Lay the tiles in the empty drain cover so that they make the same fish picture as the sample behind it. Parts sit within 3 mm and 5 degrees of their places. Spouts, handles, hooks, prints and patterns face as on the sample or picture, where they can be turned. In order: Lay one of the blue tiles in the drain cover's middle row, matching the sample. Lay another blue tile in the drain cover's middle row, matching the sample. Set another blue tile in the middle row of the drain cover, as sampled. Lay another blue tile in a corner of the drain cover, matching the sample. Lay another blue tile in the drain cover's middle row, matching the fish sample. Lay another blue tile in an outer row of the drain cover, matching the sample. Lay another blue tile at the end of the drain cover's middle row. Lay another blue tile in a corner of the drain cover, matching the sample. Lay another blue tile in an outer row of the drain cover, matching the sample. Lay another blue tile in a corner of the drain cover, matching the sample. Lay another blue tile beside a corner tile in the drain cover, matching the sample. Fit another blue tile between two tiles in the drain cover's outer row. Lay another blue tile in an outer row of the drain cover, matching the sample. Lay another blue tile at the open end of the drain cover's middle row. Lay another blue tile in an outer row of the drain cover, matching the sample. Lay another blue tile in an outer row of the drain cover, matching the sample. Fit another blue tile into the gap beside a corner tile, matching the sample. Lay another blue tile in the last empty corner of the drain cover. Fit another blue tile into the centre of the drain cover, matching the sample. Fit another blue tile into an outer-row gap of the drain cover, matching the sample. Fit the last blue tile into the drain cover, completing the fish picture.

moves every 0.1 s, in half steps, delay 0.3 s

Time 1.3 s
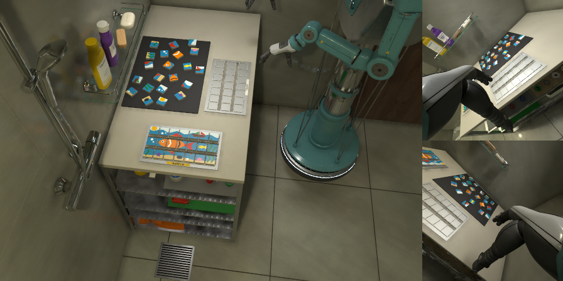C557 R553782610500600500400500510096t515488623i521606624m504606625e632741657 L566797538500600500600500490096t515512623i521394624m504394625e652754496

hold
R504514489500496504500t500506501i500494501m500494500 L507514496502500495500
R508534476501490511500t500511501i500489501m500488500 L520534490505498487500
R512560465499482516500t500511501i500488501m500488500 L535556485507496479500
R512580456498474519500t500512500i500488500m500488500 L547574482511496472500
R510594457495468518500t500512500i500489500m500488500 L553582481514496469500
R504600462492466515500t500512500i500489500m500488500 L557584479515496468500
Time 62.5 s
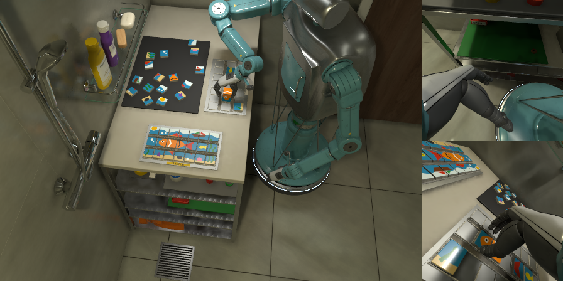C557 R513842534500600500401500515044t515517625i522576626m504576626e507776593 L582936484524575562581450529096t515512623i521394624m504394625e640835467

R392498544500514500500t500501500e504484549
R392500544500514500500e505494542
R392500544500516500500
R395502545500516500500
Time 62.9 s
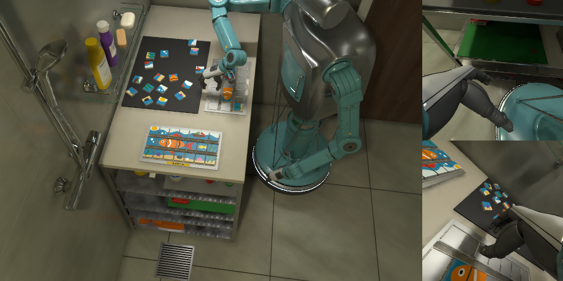C557 R495838541500600500403500525045t515517625i522577626m504577626e506770604 L582936484524575562581450529096t515512623i521394624m504394625e640835467

R394498543501516502500
R394500543501514502500
R394500543499514503500
R394504543499516503500e497502481
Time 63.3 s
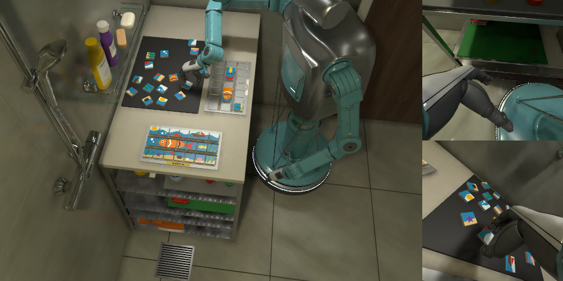C557 R472838550501600500407501536044t515517625i522577626m504576626e507770611 L582936484524575562581450529096t515512623i521394624m504394625e640835467

R398510541501516502500
R412522534501514502500
R434534525501512502500
R466524512
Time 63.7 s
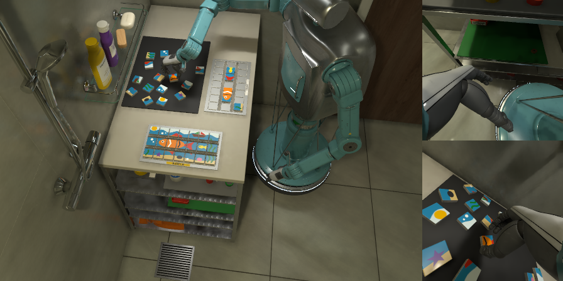C557 R449838560501600500411501546044t515517625i522577626m504576626e507770610 L582936484524575562581450529096t515512623i521394624m504394625e640835467

R489510501499502503500
hold
R501502497500500500500
hold
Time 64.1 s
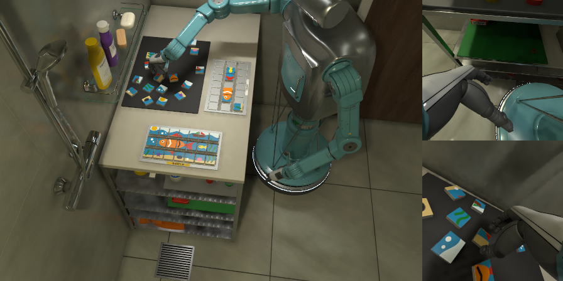C557 R435843566501600501415500553044t515517625i522577626m504576626e507774602 L582936484524575562581450529096t515512623i521394624m504394625e640835467

R502500499
R500504500t500498500i500501500m500502500
R496514497
R497522495500502500500
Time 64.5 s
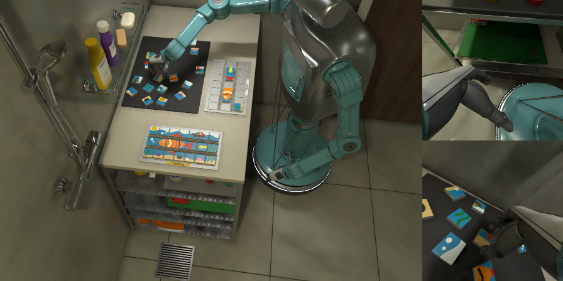C557 R435843565500600500415500553044t515517625i522577626m504576626e507775602 L582936484524575562581450529096t515512623i521394624m504394625e640835467

R499524498
R500516500
R500508500
hold
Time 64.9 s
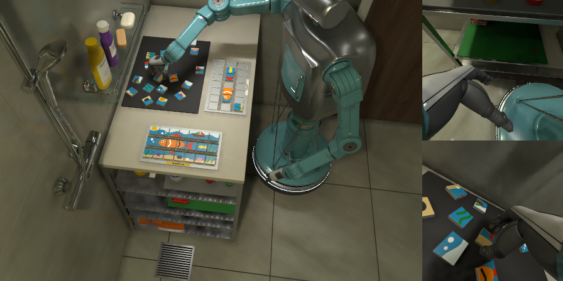C557 R435845565500600500416500554047t515516625i522578626m504578626e507776600 L582936484524575562581450529096t515512623i521394624m504394625e640835467

hold
hold
R500502500t500506500i500493500m500494500
hold
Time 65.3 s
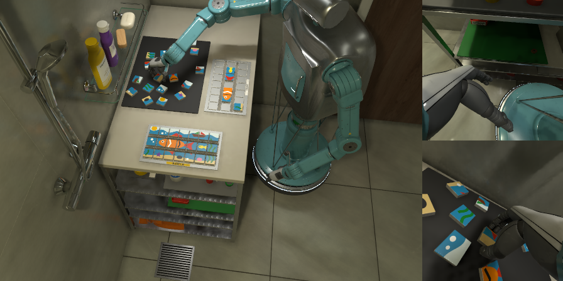C557 R435848565500600500416500554047t515516625i522578626m504578626e507778599 L582936484524575562581450529096t515512623i521394624m504394625e640835467

Ri500493500
R500496500t500502500i500498500m500494500
R500480500t500504499i499496499m500499499
R504464500500498500500t501509498i499494498m500498499
R526460494500494500500t501513498i499492498
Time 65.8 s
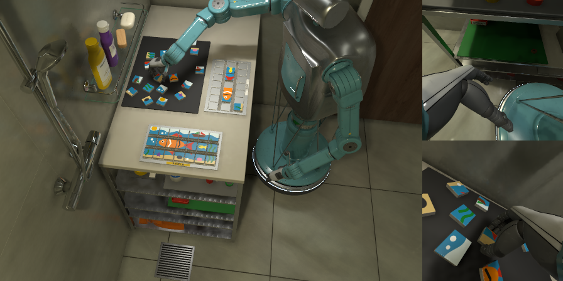C557 R435848565500600500416500554038t515520625i522572626m504573626e507778599 L582936484524575562581450529096t515512623i521394624m504394625e640835467

R552464488500490500500t501512498m500497499e501468547
R582474480500488500500e503470552
R602484477499488498500e505478551
R613494476499486498500e506488539
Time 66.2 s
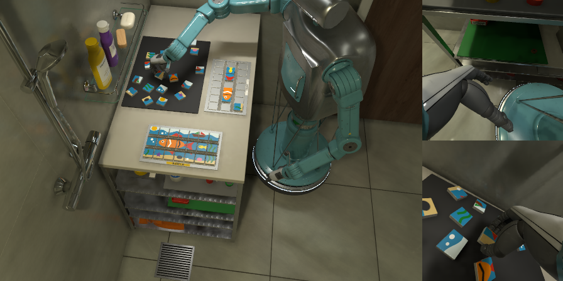C557 R438841564500600500414500552036t515521624i521571625m504572625e507774603 L582936484524575562581450529096t515512623i521394624m504394625e640835467

R615498475499486498500
R616498472502486499500
R616502472502486499500
R614502473501486497500e499502498
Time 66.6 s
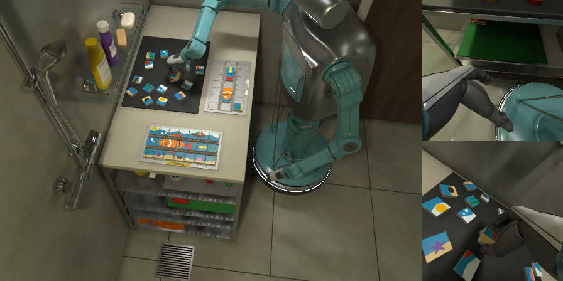C557 R459838559499600500410500543036t515521624i521571625m504572625e508770613 L582936484524575562581450529096t515512623i521394624m504394625e640835467

R614502473499486498500e497504488
R616500472499486498500e496508478
R616502472501486497500e495514467
R616502472501486497500e493518454
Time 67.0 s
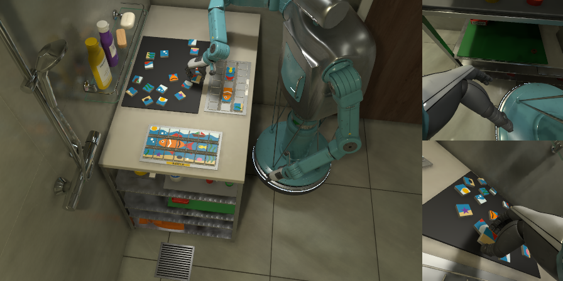C557 R483838554499600500406499534036t515521624i521571625m504572625e508770616 L582936484524575562581450529096t515512623i521394624m504394625e640835467

R616502472501486497500e492510437
R614504473501486497500e491490418
R609508473500486500500e495490404
R591522478500488500500e503512414
